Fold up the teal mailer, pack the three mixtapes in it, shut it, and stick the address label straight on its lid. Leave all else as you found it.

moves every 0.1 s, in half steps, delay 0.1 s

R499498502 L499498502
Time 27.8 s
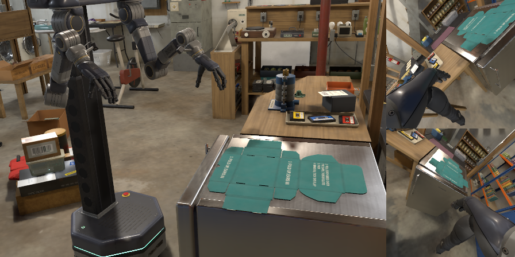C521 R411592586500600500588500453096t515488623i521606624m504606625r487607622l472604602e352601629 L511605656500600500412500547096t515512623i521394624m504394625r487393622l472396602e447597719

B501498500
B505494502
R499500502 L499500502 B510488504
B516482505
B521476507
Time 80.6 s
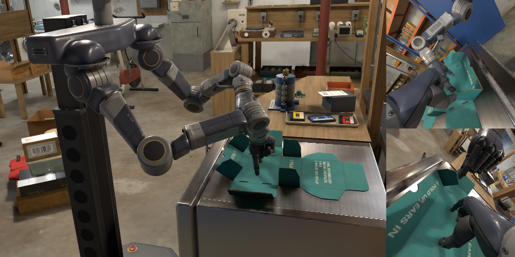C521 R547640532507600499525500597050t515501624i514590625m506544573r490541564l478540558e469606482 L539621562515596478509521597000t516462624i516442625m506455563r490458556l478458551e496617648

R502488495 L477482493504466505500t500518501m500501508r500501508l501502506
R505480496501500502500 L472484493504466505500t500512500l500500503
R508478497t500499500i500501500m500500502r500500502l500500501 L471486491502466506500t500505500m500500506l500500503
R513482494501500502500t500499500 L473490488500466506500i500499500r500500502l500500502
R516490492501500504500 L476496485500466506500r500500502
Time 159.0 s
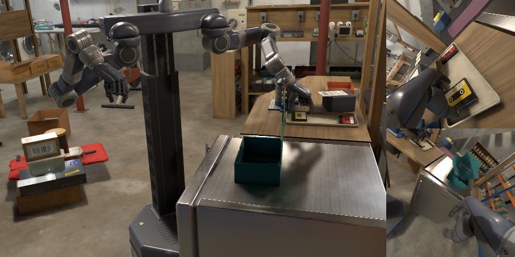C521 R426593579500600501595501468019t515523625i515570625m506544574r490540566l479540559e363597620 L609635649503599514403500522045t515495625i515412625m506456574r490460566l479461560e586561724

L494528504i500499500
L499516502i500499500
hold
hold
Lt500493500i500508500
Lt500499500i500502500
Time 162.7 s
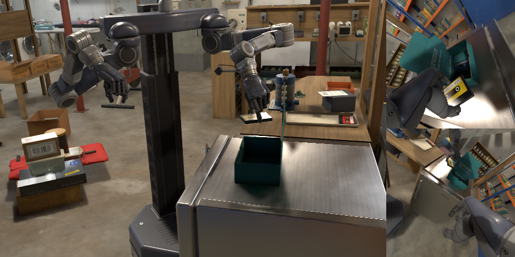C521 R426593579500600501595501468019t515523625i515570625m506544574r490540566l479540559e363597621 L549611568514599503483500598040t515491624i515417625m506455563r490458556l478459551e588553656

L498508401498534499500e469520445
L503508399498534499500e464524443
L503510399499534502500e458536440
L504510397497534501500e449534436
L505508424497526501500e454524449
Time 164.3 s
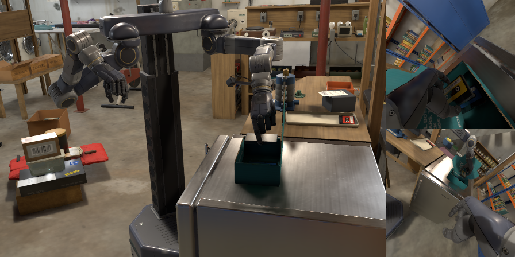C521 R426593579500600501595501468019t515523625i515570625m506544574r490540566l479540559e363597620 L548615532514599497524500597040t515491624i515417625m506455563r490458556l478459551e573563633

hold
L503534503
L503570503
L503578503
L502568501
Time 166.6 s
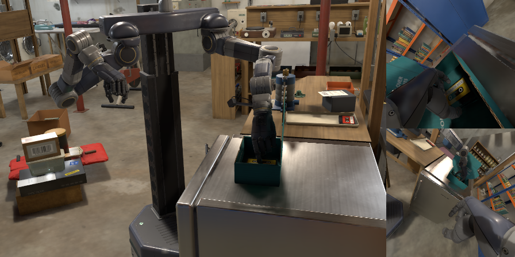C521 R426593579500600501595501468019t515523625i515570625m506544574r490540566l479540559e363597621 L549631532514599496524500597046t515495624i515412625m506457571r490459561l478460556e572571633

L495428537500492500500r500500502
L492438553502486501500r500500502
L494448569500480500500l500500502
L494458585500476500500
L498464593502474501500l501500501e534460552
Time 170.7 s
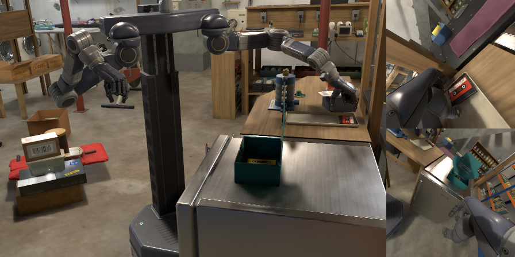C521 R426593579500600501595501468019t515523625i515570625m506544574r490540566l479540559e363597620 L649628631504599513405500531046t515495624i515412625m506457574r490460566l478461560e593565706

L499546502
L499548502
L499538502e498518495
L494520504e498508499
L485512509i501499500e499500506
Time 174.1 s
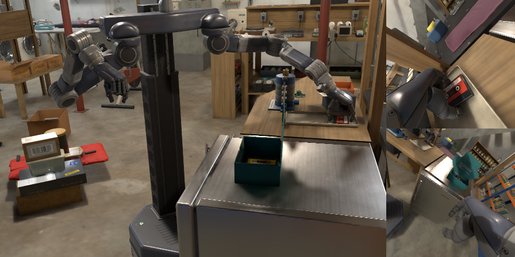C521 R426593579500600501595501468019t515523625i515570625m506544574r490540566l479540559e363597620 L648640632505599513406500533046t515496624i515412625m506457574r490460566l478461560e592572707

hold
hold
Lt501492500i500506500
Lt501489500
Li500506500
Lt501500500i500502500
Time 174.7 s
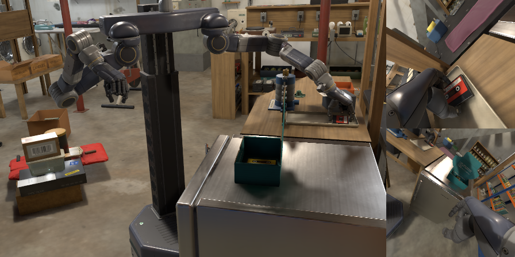C521 R426593579500600501595501468019t515523625i515570625m506544574r490540566l479540559e363597621 L648640632504599513406500533041t515491624i515415625m506457574r490460566l478461560e592571706

Lt501496500i501508500m500500499r500500499l501500499
Lt501490500i501514500m500500497r500500497l501500497
Lt501486499i501516499
Lt501485499m500500497r500500497
Lt501484499i501515499m500500497r500500497l501499497
Lm500500497
L499502502m500500497r500500497
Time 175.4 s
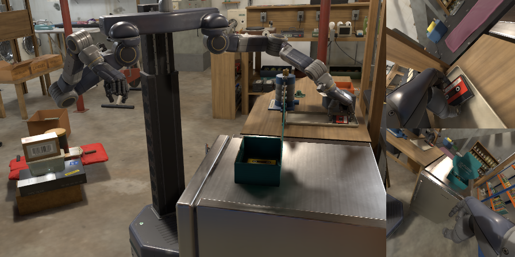C521 R426593579500600501595501468019t515523625i515570625m506544574r490540566l479540559e363597621 L648640632505599512406500533039t515491624i515417625m506457569r490460562l479461556e592571706

Lm500500497r500499497l500500498
hold
L499484502m500500497r500499497l500500498
L497452501
L489430495501504498500
L474430489501508498500m500499498r500499499l500499499e501462507
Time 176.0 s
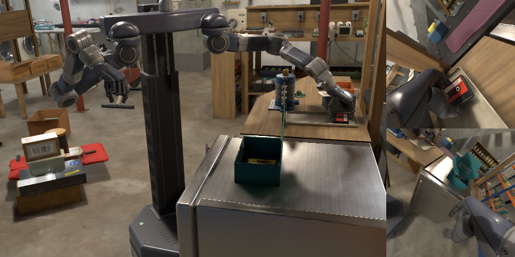C521 R427593579499600501595501468019t515523625i515570625m506544574r490540566l479540559e363597621 L648635632504599513406500533039t515491625i514418626m506457565r490459557l479460553e592569707

L457440479500512500500e502466501
L444450469500516500500e502470501
L432458461500520500500t500484499m500499500r499499499l500499499e502478496
L420466454499524502500e503482488
L412468451502526501500e505484485
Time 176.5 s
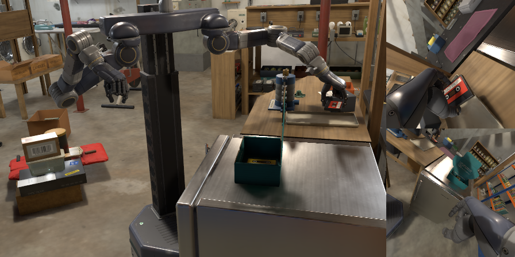C521 R426593579500600501595501468019t515523625i515570625m506544574r490540566l479540559e363597620 L635620625507599512411501545040t515491625i514418626m506455563r490458556l478459552e593561708

L410470452500528500500e504482480
L410470452500528500500e505484478
L410472452499528502500e506484467
L409474454499526502500
L408478455500526500500
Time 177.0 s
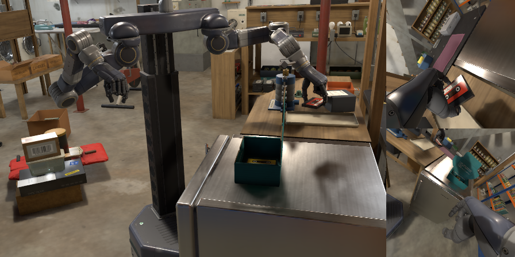C521 R426593579500600501595501468019t515523625i515570625m506544574r490540566l479540559e363596620 L611612610510599510426501567040t514491625i514417626m506455563r490458556l478458551e594556702

L406482456500526500500e506490457
L404484460500526500500e504488451
L401488461500528500500e503490449
L401490461499528502500e501494444
L404490460499526502500e499496438
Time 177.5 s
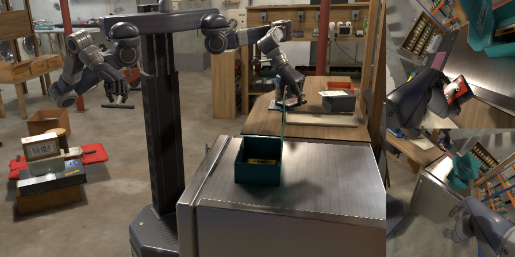C521 R426593579500600501595501468019t515523625i515570625m506544574r490540566l479540559e363597620 L585607598513599507445501584040t514491625i514417626m506455563r490458556l478458551e595553690

L407490459500526500500e494494430
L409490454500528500500e491496426
L412490446500528500500e486496422
L420490439499526502500e481500419
L429492432499526502500e475502422
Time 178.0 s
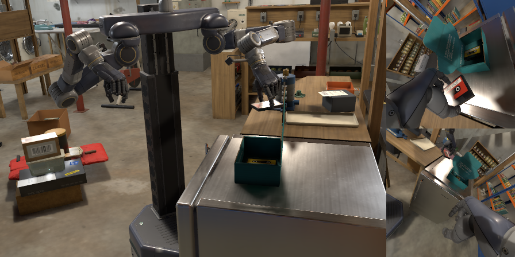C521 R426593579500600501595501468019t515523625i515570625m506544574r490540566l479540559e363597621 L559605585514599504469500595040t514491625i514417626m506455563r490458556l478458551e593552670

L441496426500528500500e472506424
L456504422500528500500e472512433
L471510417499526502500
L488518414497526501500
L503524409498526499500
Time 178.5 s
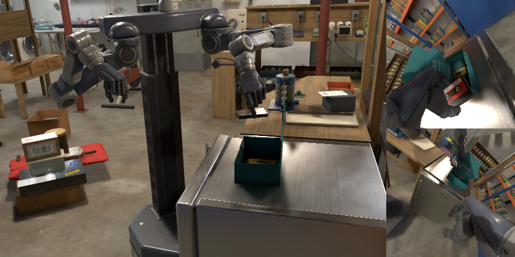C521 R426593579500600501595501468019t515523625i515570625m506544574r490540566l479540559e363597621 L544605563514599502494499600040t514491625i514417626m506455563r490458556l478458551e586554650

L517530407498526499500e470532454
L522532405497528501500e464532452
L524534406497528501500
L519526427498520499500
L510512467498508499500
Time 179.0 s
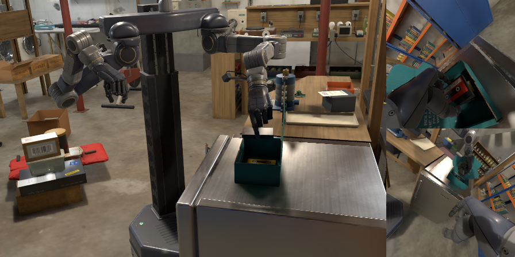C521 R426593579500600501595501468019t515523625i515570625m506544574r490540566l479540559e363597621 L547614536513599498520499598040t514491625i514417626m506455563r490458556l478458551e575563636

hold
hold
hold
hold
hold
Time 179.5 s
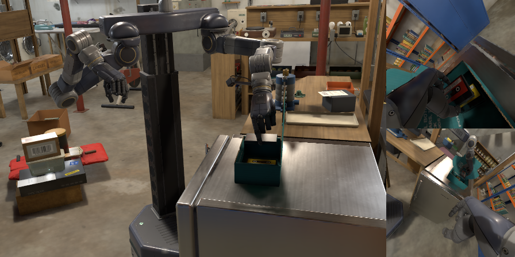C521 R426593579500600501595501468019t515523625i515570625m506544574r490540566l479540559e363597621 L548615532514599497524500597040t514491625i514417626m506455563r490458556l478458551e573565633

L505500502
hold
hold
hold
hold
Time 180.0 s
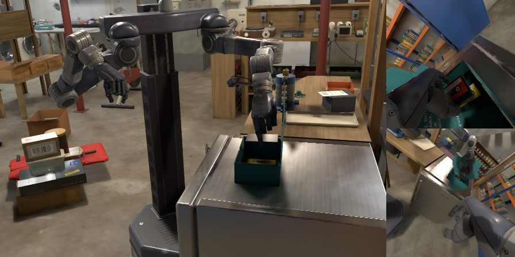C521 R426593579500600501595501468019t515523625i515570625m506544574r490540566l479540559e363597621 L549615532514599497523500597040t514491625i514417626m506455563r490458556l478458551e573565633

L499530502
L501560503
L500568504e496530500
L501558503
L501546503
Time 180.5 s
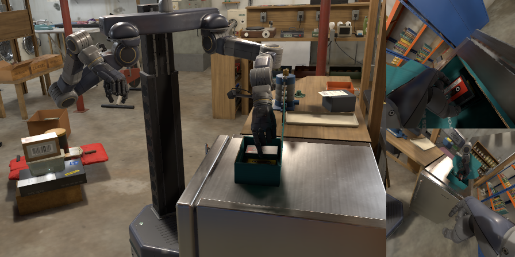C521 R426593579500600501595501468019t515523625i515570625m506544574r490540566l479540559e363597621 L549627532514599497523500597040t514491625i514417626m506455563r490458556l478458551e572570633

L500534504
L498516504
L499502502
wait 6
Lt501492500i501508500
Lt500501500i500501500
Lt500502500i500499500
Lt500503500i500497500
Lt500503500i500496500
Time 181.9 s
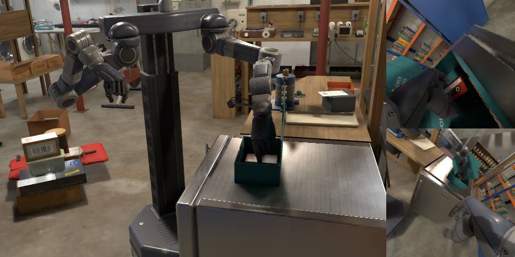C521 R426593579500600501595501468019t515523625i515570625m506544574r490540566l479540559e363597621 L549634532514599497523500597043t514493625i515416626m506455563r490458556l478458551e571574633

Lt500503500i500496500
Lt500501500i500496500m500501504r500502502l500501501
Lm500502507r500502506l501502505
L500478504m500502508r500501505l500501504
L500444504t501500500m500500506r500500504l500501503
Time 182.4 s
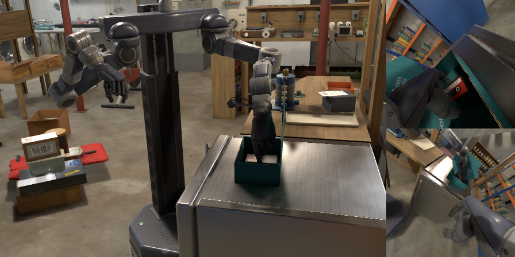C521 R426593579500600501595501468019t515523625i515570625m506544574r490540566l479540559e363597621 L549633532514599497523500597047t514496625i515411626m506456568r490460559l478460554e571574633

L501420503m500500504r500500502l500500502e505462498
L501416503m500500503r500500502e503454497
L498436504m500500502r500500502l501500502
L500470504r500500502
L501494503r500500502l501500502
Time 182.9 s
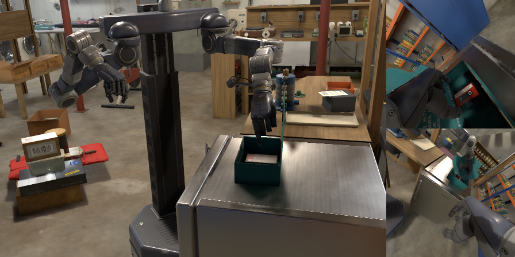C521 R426593579500600501595501468019t515523625i515570625m506544574r490540566l479540559e363597621 L548615532514599496523500597047t515496625i515410626m506457574r490460563l478460557e573565633

Lr500500502
Lr500500502
L501498503l500500501e498510499
Ll500501501e493538497
Le488554497
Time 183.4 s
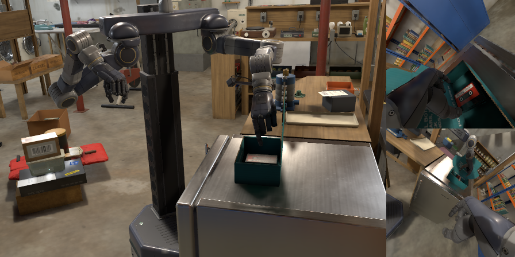C521 R426593579500600501595501468019t515523625i515570625m506544574r490540566l479540559e363597621 L548615532514599497523500597047t515496625i515410626m506457574r490460566l479460559e573566633

Le485552495
Le480552496
Le476550494
Le475544493
Le471542492
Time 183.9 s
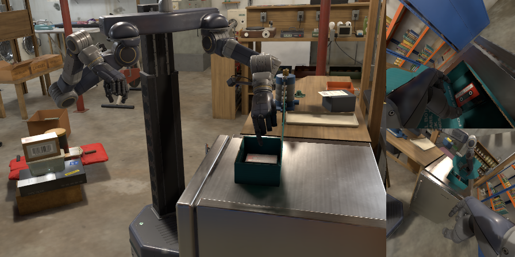C521 R426593579500600501595501468019t515523625i515570625m506544574r490540566l479540559e363597621 L549615532514599497523500597047t515496625i515410626m506457574r490460566l478461560e569580632

Le466544492
Le463542490
Le461536489
Le459530489
Le458528490
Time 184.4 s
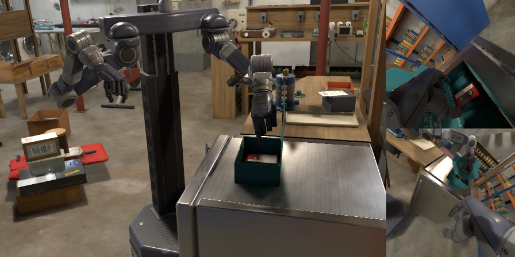C521 R426593579500600501595501468019t515523625i515570625m506544574r490540566l479540559e363597621 L548615532513599497523500597047t515496625i515410626m506457574r490460566l478461560e560592630

Le456524490
Le455520489
Le455516487
Le455514487
Le461510489
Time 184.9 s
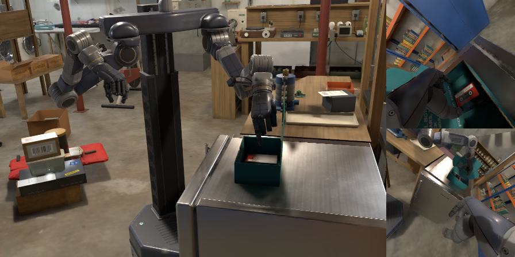C521 R426593579500600501595501468019t515523625i515570625m506544574r490540566l479540559e363597621 L548615532513599497523500597047t515496625i515410626m506457574r490460566l478461560e548598627

hold
hold
hold
L488492532494488508500t500497500i501503500
L473486562490476518500t500496500
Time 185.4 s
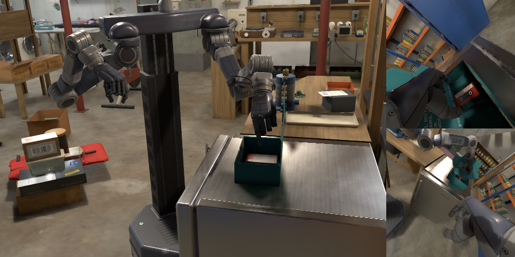C521 R426593579500600501595501468019t515523625i515570625m506544574r490540566l479540559e363597621 L548615533513599496522501597047t515496625i515410626m506457574r490460566l478461560e543600626

L467486575489472521500i500503500
L468486573489470521500t500496500i500504500
L466486572489470521500t500497500i500504500
L466486572489472521500t500497500i500504500
L468488573489472521500t500497500i500504500
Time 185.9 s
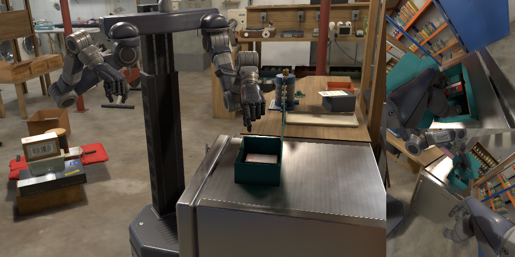C521 R426593579500600501595501468019t515523625i515570625m506544574r490540566l479540559e363597621 L538611552496599486494514599039t515490625i515416626m506457574r490460566l478461560e538616639

L468488573489472519500t500497500i500504500
L466486572489472519500t500497500i500504500
L464486572489470521500t500497500i500505500
L464488572489470521500t500497500i500505500
L468488569491474520500t500496500i500506500
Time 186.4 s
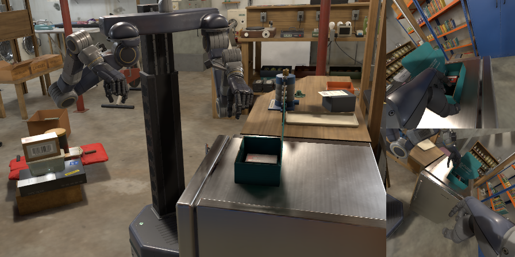C521 R426593579500600501595501468019t515523625i515570625m506544574r490540566l479540559e363597620 L529608570484594471463521591032t515486625i515423626m506457574r490460566l478461560e530628653

L481492544494484513500t500496500i500506500
Lt500496500i500506500
Lt500496500i500506500
Lt500496500i500506500
L499498502t500495500i500506500
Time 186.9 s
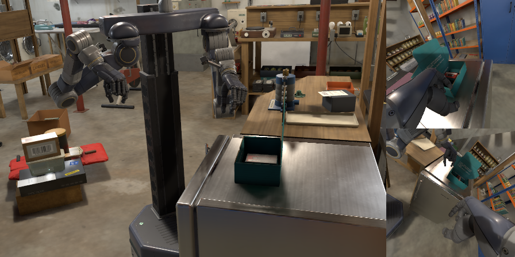C521 R426593579500600501595501468019t515523625i515570625m506544574r490540566l479540559e363597620 L525607577480592466453521586022t515481625i515431626m506457574r490460566l478461560e526631659

Lt500495500i500506500
Lt500495500i500506500
Lt500495500i501507500
Lt500495500i501507500
Lt500494500i501507500 B500498502
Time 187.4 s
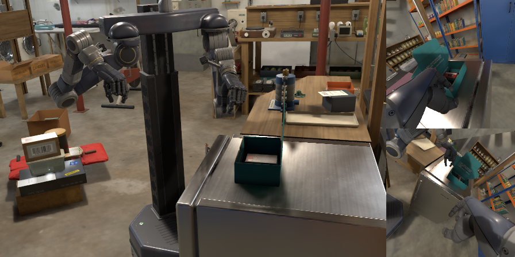C521 R426593579500600501595501468019t515523625i515570625m506544574r490540566l479540559e363597620 L525606577480592466453521586011t515474625i516440626m506457574r490460566l478461560e527631659

Lt499494500i500507500 B500491510
Lt499494500i500506499 B499480523
Lt500494500 B499468536
Lt500494500 B499458546
Lt500494500 B499450554
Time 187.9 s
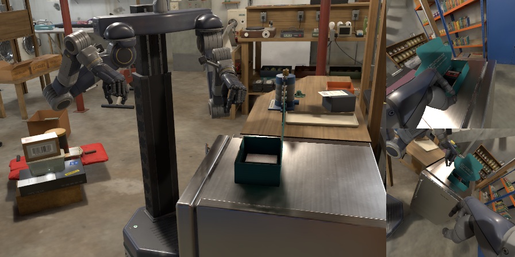C521 R426592572499600501597501476019t515523625i515570625m506544574r490540566l479540559e360597611 L525606579482592465446521582000t515465625i517452625m506457574r490460566l478461560e521631660

Lt500493500 B500446559
Lt500494499 B500444562
Lt501497499 B500445561
B500449557
B500455550
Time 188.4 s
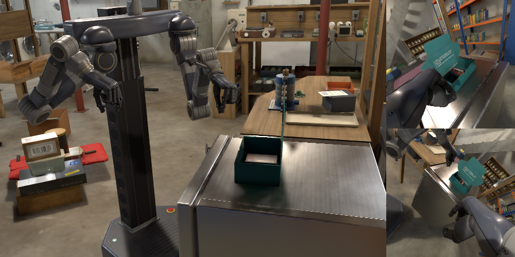C521 R425593551499600501600501499019t515523625i515570625m506544574r490540566l479540559e353597574 L520606579491592462429521567000t515462625i517450625m506457574r490460566l478461560e498631658

Lt500496499i500501500 B500463542
B499473531
Lt500495499i500502500m500500499r500500499l500500499 B499485517
Lt501494498i501504498m500500497r500500497l501499498 B500494506
Ll501500497 B504493506
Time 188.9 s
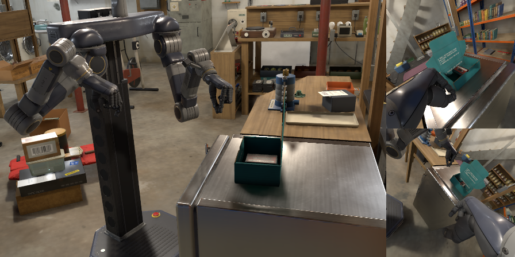C521 R427593540499600501599501511019t515523625i515570625m506544574r490540566l479540559e353596551 L518606580496592461422521558000t515461625i517450625m506456574r490460566l478461559e485631655

Lt501497499i500501500m500500497l501499498 B508484513
Lm500500499 B513473522
Li500499500m500500501r500500501l500500501 B517464529
Li500501500 B521456535
B525450541
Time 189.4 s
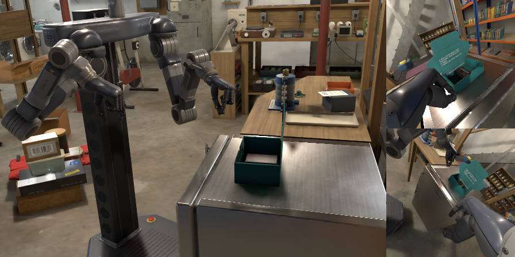C521 R433593527499600501598501518019t515523625i515570625m506544574r490540566l479540559e357597535 L520606574499592461417521552000t515462625i517451625m506457571r490460564l479461557e482631647

B528446545
Lt501494498i501504499m500500499r500499499l500500499 B529444547
Lm500500498r500499498l500499498 B529443548
Lm500500497 B530442548
Lr500500498l500499498 B529444547
